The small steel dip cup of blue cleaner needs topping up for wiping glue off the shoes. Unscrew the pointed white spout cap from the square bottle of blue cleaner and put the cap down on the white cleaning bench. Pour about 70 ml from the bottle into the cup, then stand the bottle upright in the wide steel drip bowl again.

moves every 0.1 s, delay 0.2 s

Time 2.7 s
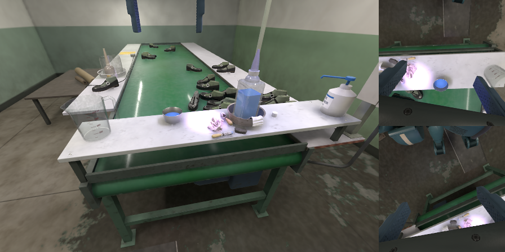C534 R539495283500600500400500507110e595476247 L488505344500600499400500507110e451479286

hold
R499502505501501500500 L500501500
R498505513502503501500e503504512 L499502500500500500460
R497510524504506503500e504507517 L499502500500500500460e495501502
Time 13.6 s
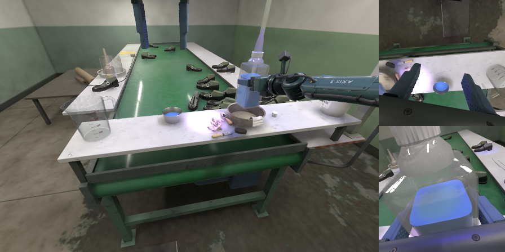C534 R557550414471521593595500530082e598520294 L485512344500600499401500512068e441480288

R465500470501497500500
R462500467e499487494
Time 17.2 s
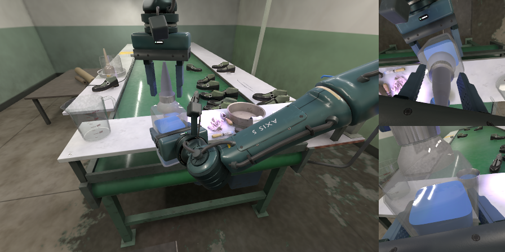C534 R483564349456521587589500545082e571512302 L484538345500600499401500511052e430487294

L500500500
L500502500
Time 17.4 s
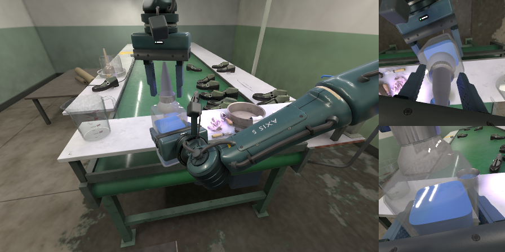C534 R483564349456521587589500545082e571512302 L484538345500600499401500511052e430487294

L500503500
L500504500
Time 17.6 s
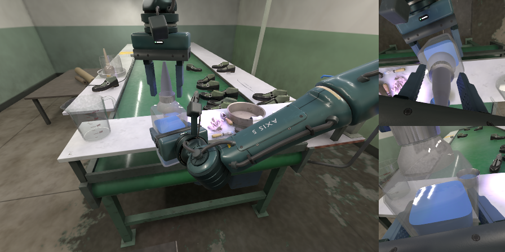C534 R483564349456521587589500545082e571512302 L484538345500600499401500511052e430487294

L500505500
L500505500
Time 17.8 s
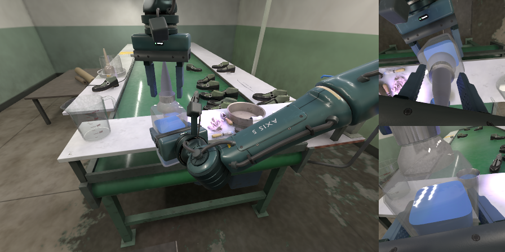C534 R483564349456521587589500545082e571512302 L484539345500600499401500511052e430487294

L500504500
L500505499
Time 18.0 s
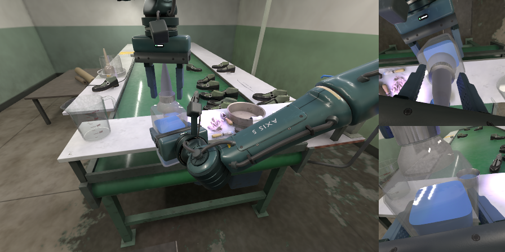C534 R483564349456521587589500545082e571512302 L484540345500600499401500511052e429487295

R500498500 L500499499
hold
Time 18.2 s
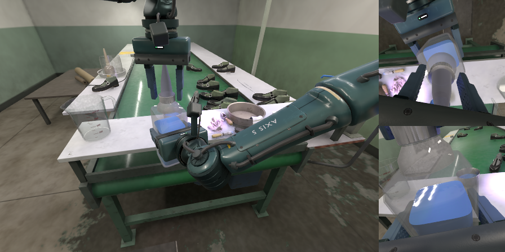C534 R483564349456521587589500545082e571512302 L484540345500600499401500511052e429487295

hold
hold
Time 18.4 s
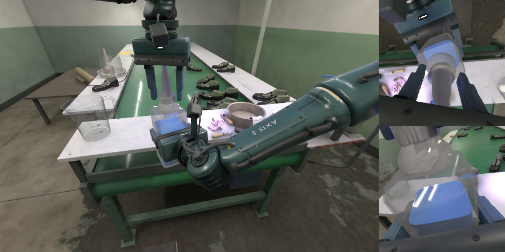C534 R483564349456521587589499545082e571512302 L484540345500600499401500511052e429487295

hold
hold
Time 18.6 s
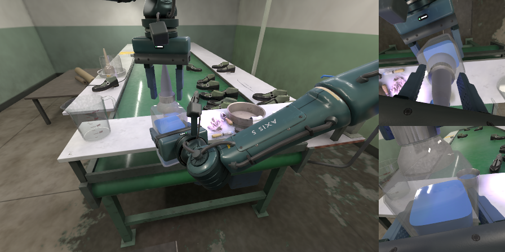C534 R483564349456521587589500545082e571512302 L484540345500600499401500511052e429487295

L501500500501500500480
hold
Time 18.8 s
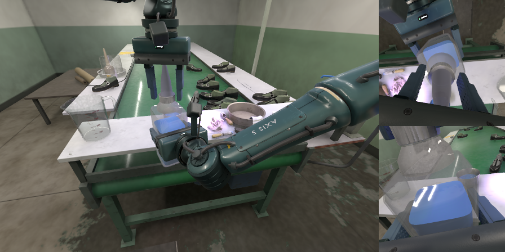C534 R483564349456521587589500545082e571512302 L484540345500600499401500511052e429487295

hold
hold
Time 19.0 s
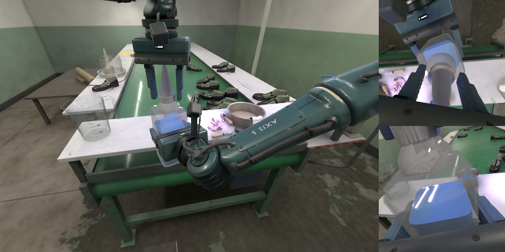C534 R483564349456521587589500545082e571512302 L484540345500600500401500511050e429487295

hold
hold
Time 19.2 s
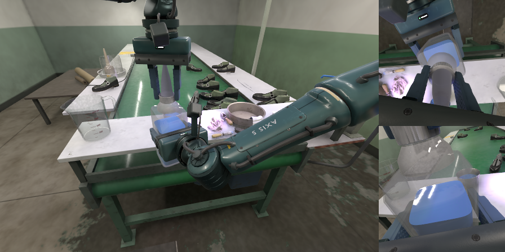C534 R483564349456521587589500545082e571512302 L485540345500600500401500511038e429487295

L500500499500500500494
hold
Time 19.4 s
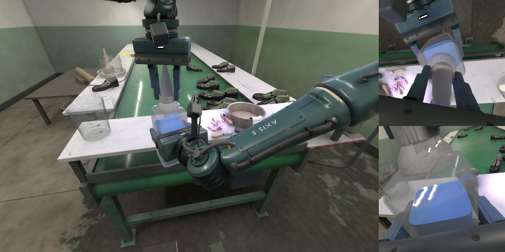C534 R483564349456521587589500545082e571512302 L485540345500600500401500511038e429487295

hold
hold
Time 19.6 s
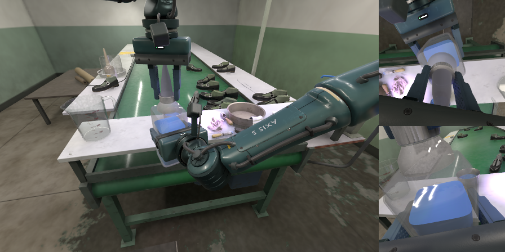C534 R483564349456521587589500545082e571512302 L485540345500600500401500511038e429487295

hold
L500499500500485500500
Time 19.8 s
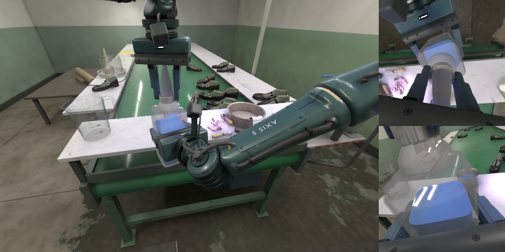C534 R483564349456521587589500545082e571512302 L485540345500600500401500511038e429487295

L500499500500469500500
L500499500500456500500
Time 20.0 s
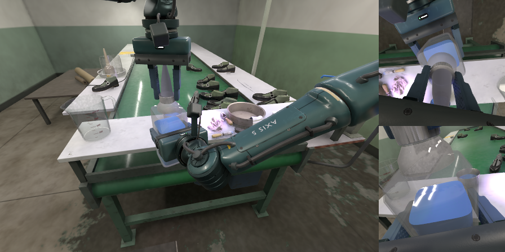C534 R483564349456521587589500545082e571512302 L485540345500600500401500511038e429487295

L500499499500450500500e502497497
L500499499500448500500e499500500
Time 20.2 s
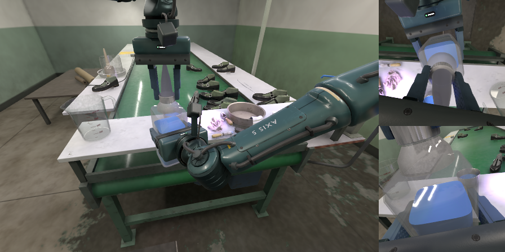C534 R483564349455521587589500546082e571512302 L485540345500600500400500491038e430486294

R500499499 L500500499500448499500e499501501
L500500500500447499500e500500500
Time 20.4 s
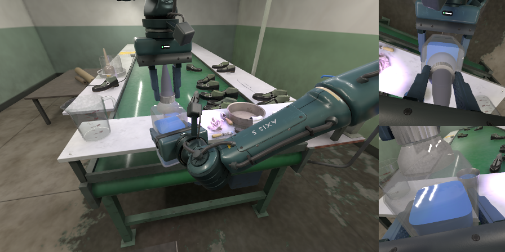C534 R483564349456521587589500545082e571512302 L485540345500600500410500457038e431485293

L500499500500447500500e500501501
R500498500500500500500 L500499500500447500500
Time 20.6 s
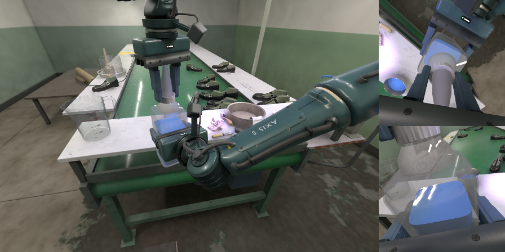C534 R483564349456521587589500545082e571512302 L485540345500600500432500427038e430486293

L500499500500447499500e500500500
L500499499500447499500e499501501
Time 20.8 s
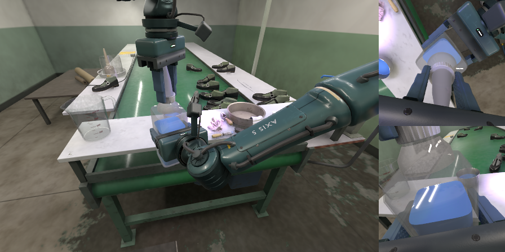C534 R483564349456521587589500545082e571512302 L485540345500600500464500407038e430486293

L500499499500447500500e500500500
L500499499500447500500e500501500
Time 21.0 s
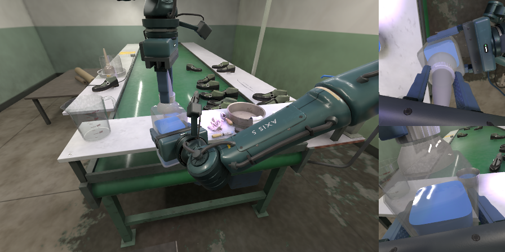C534 R483564349456521587589500545082e571512302 L485540345500600500492500400038e431486293

L500499499500447500500
L500500500500447499500e499500500
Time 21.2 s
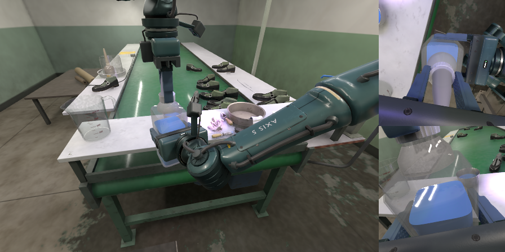C534 R483564349456521587589500545082e571512302 L485540345500600500538500408038e430486293

L500499500500447500500e498501502
L500500500500447500500
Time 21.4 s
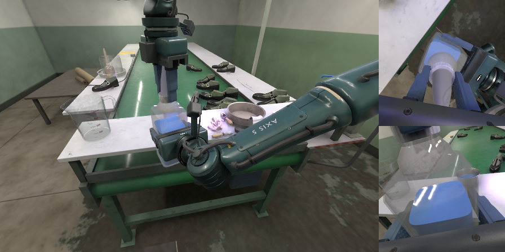C534 R483564348456521587589500545082e571512302 L484539345500600500570500428038e431485293

L500500500500447500500e499501500
L500499499501447500500
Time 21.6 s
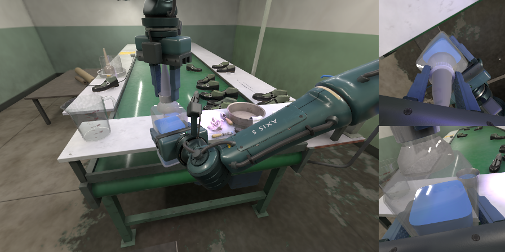C534 R483564349456521587589499545082e571512302 L485540345500600500591500459038e430486294

L500499499500447500500e499501500
L500499499500447500500
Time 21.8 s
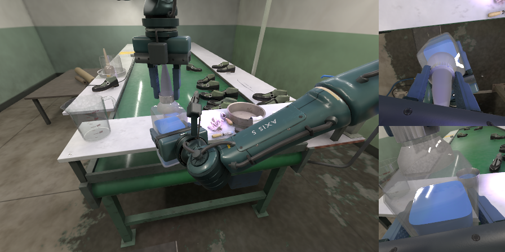C534 R483564349456521587589500545082e571512302 L485540345500600500600500496038e431486293

L500500500500447500500e500500500
L500499500501447500500e499500500
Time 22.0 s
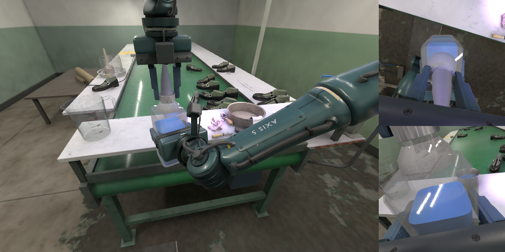C534 R483564349456521587589499545082e571512302 L485540345500600500597500524038e431485293

L500500500500447500500e499500500
L500500500500447500500e499501500
